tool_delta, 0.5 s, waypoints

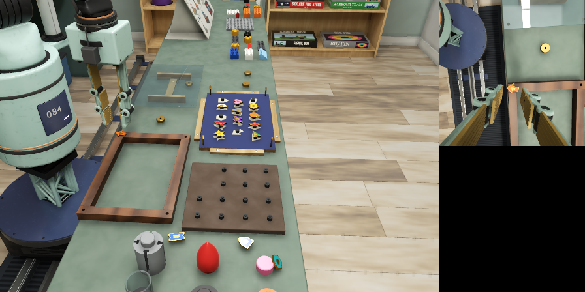R -269 509 819, 0 100 0, 97 0 -25, 41. Base. Camera 589, 0 60 80, 100 0 0

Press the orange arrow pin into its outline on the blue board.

R502501518500500502500 B500500500
